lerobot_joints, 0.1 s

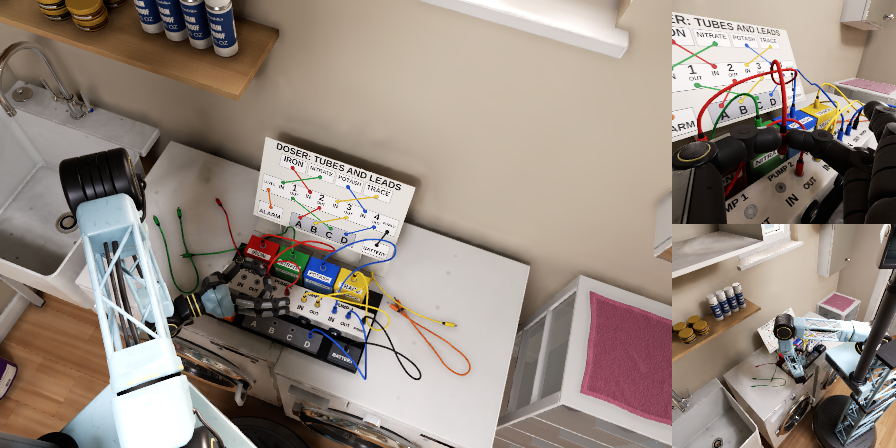R joints -61 76 4 120 85 -92 106, 488 263 164, 92 -39 -5, -39 -92 0, 3, tips 0 -15 158, 30 95 176, 0 11 161, -30 95 176. Torso joints 761. Base. Camera 169 -161 1401, 39 28 -88, 64 -76 5
{"j1.pos": -60.5, "j2.pos": 75.9, "j3.pos": 4.0, "j4.pos": 120.3, "j5.pos": 84.8, "j6.pos": -92.5, "j7.pos": 105.6, "grip.pos": 2, "thumb_x.pos": 0.0, "thumb_y.pos": -14.7, "thumb_z.pos": 158.1, "index_x.pos": 30.3, "index_y.pos": 95.2, "index_z.pos": 176.0, "middle_x.pos": 0.0, "middle_y.pos": 11.4, "middle_z.pos": 160.6, "ring_x.pos": -30.3, "ring_y.pos": 95.1, "ring_z.pos": 176.1, "t1.pos": 761.4, "forward.pos": 0.0, "left.pos": 0.0, "turn_left.pos": 0.0}

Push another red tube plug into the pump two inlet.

{"j1.pos": -60.1, "j2.pos": 80.8, "j3.pos": 3.4, "j4.pos": 116.2, "j5.pos": 83.8, "j6.pos": -92.0, "j7.pos": 106.3, "grip.pos": 0, "thumb_x.pos": 0.0, "thumb_y.pos": -0.6, "thumb_z.pos": 148.9, "index_x.pos": 30.3, "index_y.pos": 94.9, "index_z.pos": 176.1, "middle_x.pos": 0.0, "middle_y.pos": -12.6, "middle_z.pos": 144.4, "ring_x.pos": -30.3, "ring_y.pos": 95.5, "ring_z.pos": 175.9, "t1.pos": 761.7, "forward.pos": 0.0, "left.pos": 0.0, "turn_left.pos": 0.0}
